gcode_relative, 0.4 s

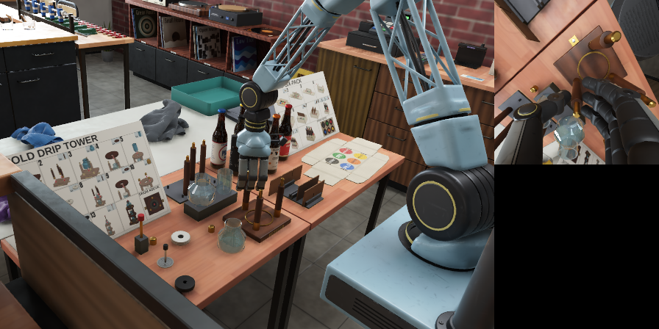R 639 -79 123, 0 0 -100, -79 61 0, 19, tips 0 -22 176, 30 18 178, 0 20 179, -30 20 178. Base. Camera -95 791 772, 58 -67 -46, -72 -69 10

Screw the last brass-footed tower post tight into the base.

G91 G1 X-0.1 Y0.3 Z0.6 A0.0 B0.0 C-10.5 S0.2
M100 (thumb) 0.0 24.0 -12.6
M100 (index) 0.0 -12.0 -5.4
M100 (middle) 0.0 -11.1 -6.1
M100 (ring) 0.0 -11.6 -5.9
